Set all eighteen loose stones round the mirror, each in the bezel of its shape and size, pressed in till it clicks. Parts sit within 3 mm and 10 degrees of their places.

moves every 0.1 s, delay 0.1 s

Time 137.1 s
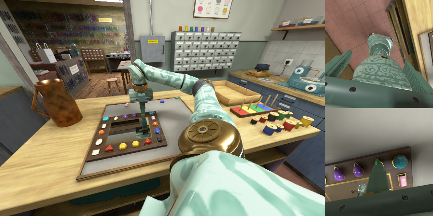C532 R474582371499600501597501524000e543545359 L427513234501600500539499592110e425486167 E432532

R518487520500493500500
R527491528500490500500
R535496536500487500500
R540499541500485500500
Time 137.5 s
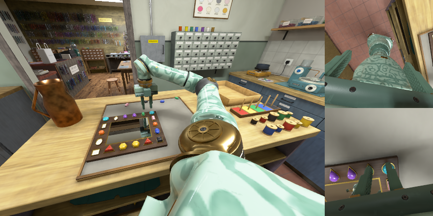C532 R481578379499600500595501533029e548543358 L427513234501600500539499592110e425486167 E432532

R542500544501485500500e518494493
R542500545501485500500
R541499544501484500500
R542500544501484499500
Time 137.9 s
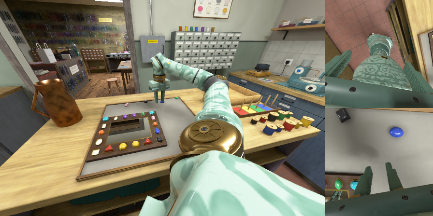C532 R498578397498600500585501552029e555540355 L427513234501600500539499592110e425486167 E432532

R542499545501485499500
R541499544501485500500
R536499540501486500500
R531500533501488499500
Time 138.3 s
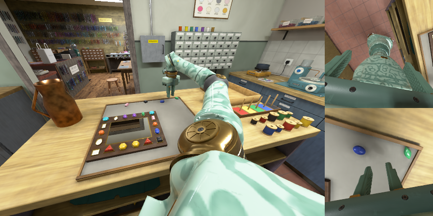C532 R515577415499600500571501570029e553540355 L427513234501600500539499592110e425486167 E432532

R521505522500492499500
R512508513500495499500
R505509507
R502509503
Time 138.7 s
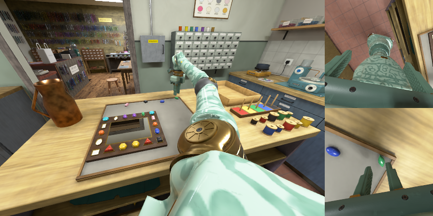C532 R525579425499600500562501579029e545544358 L427513234501600500539499592110e425486167 E432532

R500506501501500500500
hold
hold
hold
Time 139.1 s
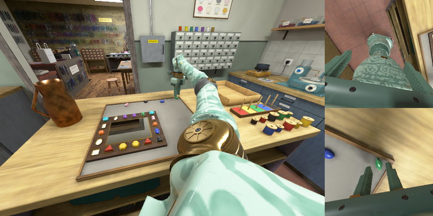C532 R526582426499600501561500579029e545544358 L427513234501600500539499592110e425486167 E432532

R500507500500501500500
R500513499
R501513499
R501509500
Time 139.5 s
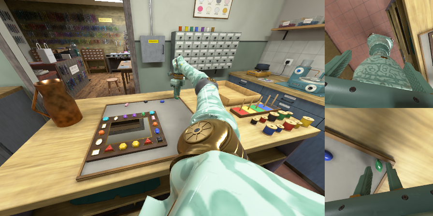C532 R526585426499600501562500579029e547543358 L427513234501600500539499592110e425486167 E432532

R500504500
hold
R500500499
hold
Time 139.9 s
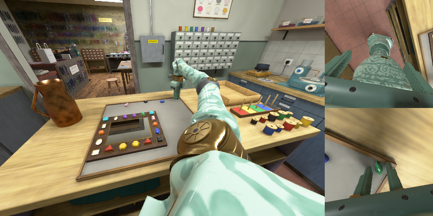C532 R526587426499600501562500579029e547543358 L427513234501600500539499592110e425486167 E432532

hold
R500500500500501500471
hold
hold
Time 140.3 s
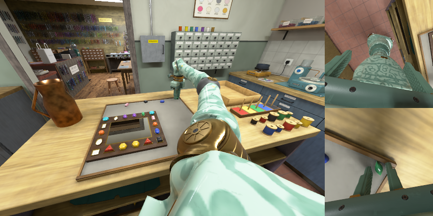C532 R526587426499600501562500578029e548543358 L427513234501600500539499592110e425486167 E432532

hold
hold
hold
hold
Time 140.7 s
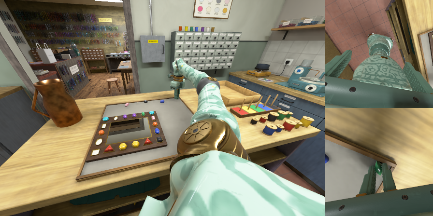C532 R526587426499600501563500578014e547543358 L427513234501600500539499592110e425486167 E432532

R500498499
R499493499
R495481496500501500500
R489472492500502500500
R478477484500504500500
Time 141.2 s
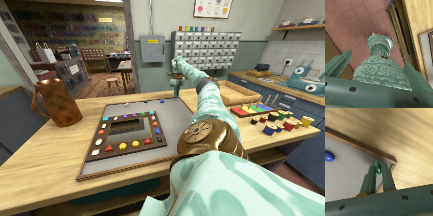C532 R524582425499600501563500577014e547543358 L427513234501600500539499592110e425486167 E432532

R468489475500507500500
R459497467499509500500
R452499462499511501500
R448500461499512501500
